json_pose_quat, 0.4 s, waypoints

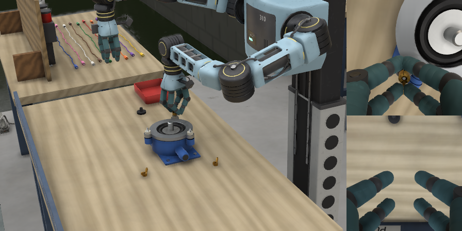R 568 -252 252, 0 0 -100, 0 100 0, 22, tips 19 -19 131, 19 19 131, -19 19 131, -19 -19 131. L 420 -29 106, 0 0 -100, 95 33 0, 0, tips 19 3 129, 19 -6 130, -19 -7 130, -19 6 130. Base. Camera 1001 1623 907, -30 -86 -42, -93 35 -6
{"right": {"position": [0.568, -0.252, 0.252], "rotation": [0.000, 0.000, -1.000, 0.000], "gripper": 0.022, "thumb": [0.019, -0.019, 0.131], "index": [0.019, 0.019, 0.131], "middle": [-0.019, 0.019, 0.131], "ring": [-0.019, -0.019, 0.131]}, "left": {"position": [0.420, -0.029, 0.106], "rotation": [0.002, 0.580, 0.815, 0.001], "gripper": 0.000, "thumb": [0.019, 0.003, 0.129], "index": [0.019, -0.006, 0.130], "middle": [-0.019, -0.007, 0.130], "ring": [-0.019, 0.006, 0.130]}, "base": [0.000, 0.000, 0.000]}

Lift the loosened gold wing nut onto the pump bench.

{"right": {"rotation": [0.000, 0.000, -1.000, 0.001], "index": [0.019, 0.019, 0.132], "middle": [-0.019, 0.019, 0.132], "ring": [-0.019, -0.019, 0.132]}, "left": {"position": [0.418, -0.031, 0.114], "rotation": [0.001, 0.384, 0.923, 0.002], "thumb": [0.019, -0.023, 0.110], "index": [0.019, 0.033, 0.096], "middle": [-0.019, 0.033, 0.097], "ring": [-0.019, -0.031, 0.097]}}
